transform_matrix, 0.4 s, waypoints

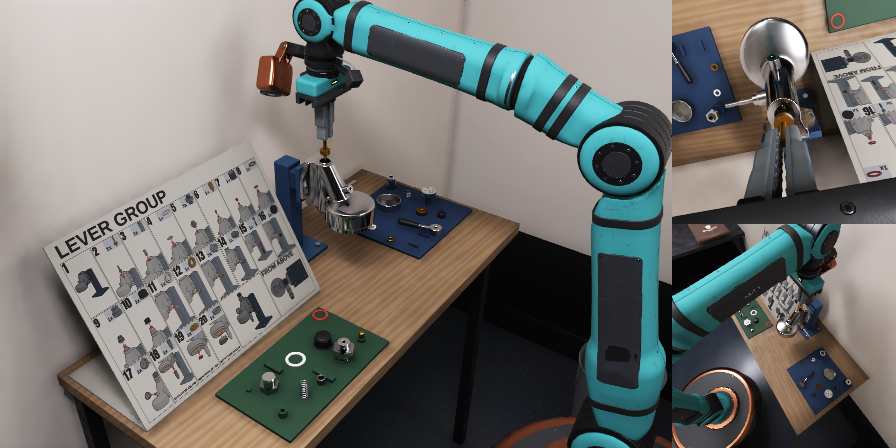R 635 276 323, 0 0 -100, -34 94 0, 5. Base. Camera -399 919 906, 70 -45 -55, -55 -84 -1
matrix: -0.939 -0.344 0.002 0.635 -0.344 0.939 -0.001 0.276 -0.001 -0.002 -1.000 0.323; gripper: 0.005
base: 0.000 0.000 0.000

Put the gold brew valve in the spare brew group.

matrix: -0.939 -0.344 0.003 0.636 -0.344 0.939 0.000 0.276 -0.003 -0.001 -1.000 0.301; gripper: 0.000
